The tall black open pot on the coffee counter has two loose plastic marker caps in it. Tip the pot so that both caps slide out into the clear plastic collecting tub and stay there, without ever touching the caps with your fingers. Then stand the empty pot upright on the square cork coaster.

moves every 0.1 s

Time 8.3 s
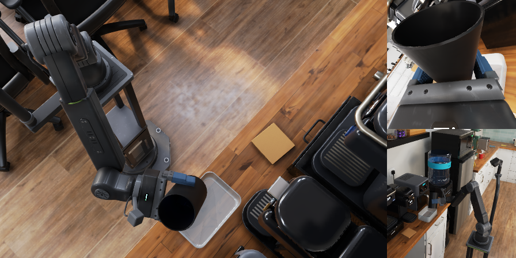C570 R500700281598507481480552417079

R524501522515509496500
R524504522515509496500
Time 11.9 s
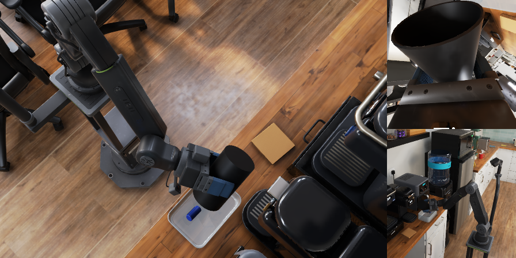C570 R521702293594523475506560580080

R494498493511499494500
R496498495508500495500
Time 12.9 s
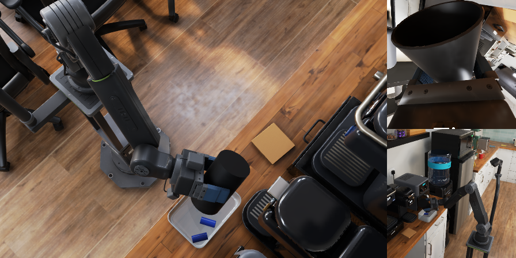C570 R519701291596519479506559581080

R500500500471494506500
R500499500466493507500
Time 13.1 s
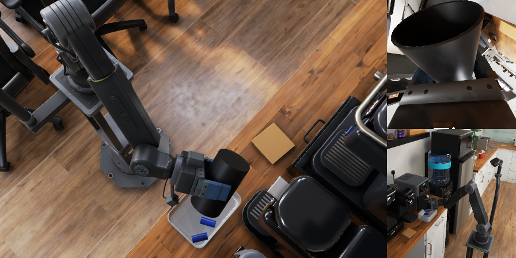C570 R519701291596520479499575567079

R500499500463493508500
R500499500462492508500
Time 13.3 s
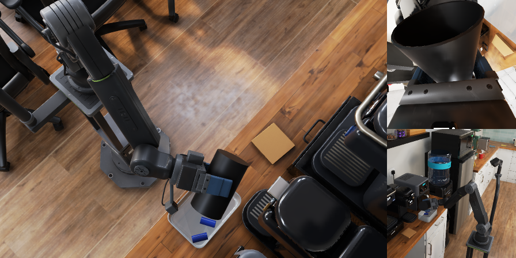C570 R519701291596520479491589544079

R500500500462492508500
R500500500464493507500
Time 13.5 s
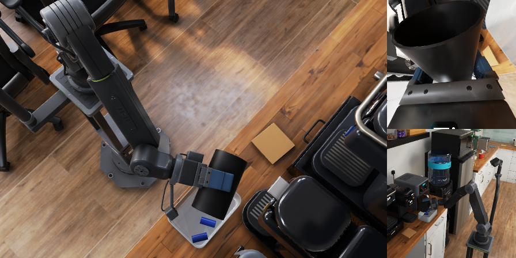C570 R519701291596520479484597518080

R501500501467494506500
R505500507474494505500
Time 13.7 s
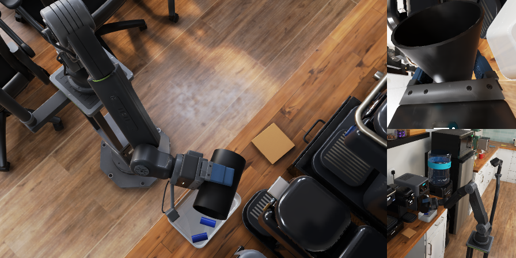C570 R519701291596519479479597493080

R510500513481495503500
R514500517483495502500
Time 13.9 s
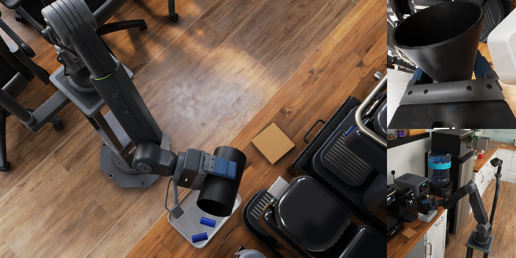C570 R521701294596519480477595478080

R516501518483495501500
R516501519483494501500
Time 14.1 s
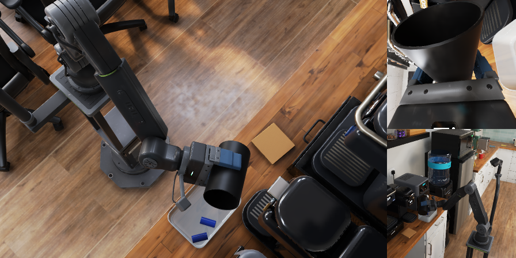C570 R525701297597517481477591465080

R517502520483494502500
R517503521482494502500
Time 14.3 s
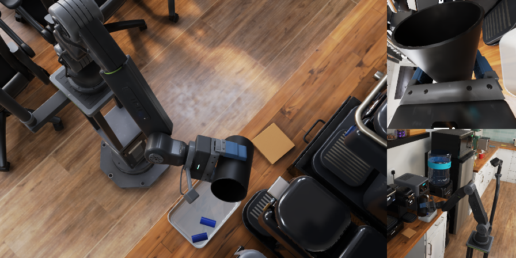C570 R528702301597517483477585453080

R518504521482495502500
R518504520483495501500
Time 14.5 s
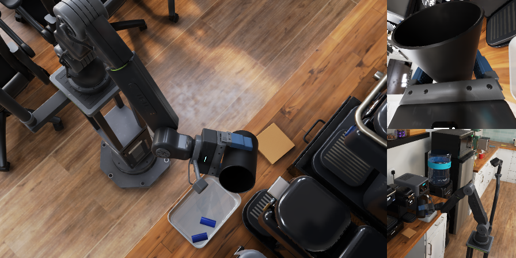C570 R532703306598516485478578441079

R518504520483494501500
R518505520483494502500
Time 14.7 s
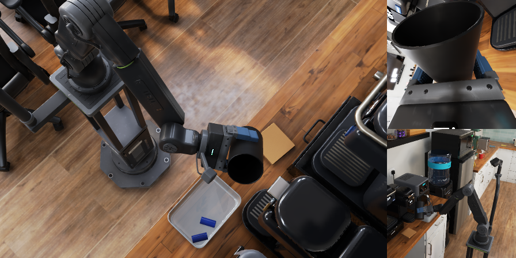C570 R536703310598515487480570431080

R518505520483495502500
R518505519483495501500
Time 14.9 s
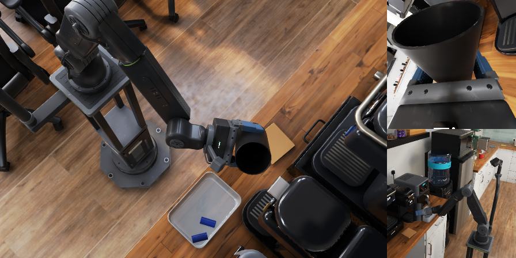C570 R540705314598515489482560422079

R518506519482494501500
R517507518482494502500
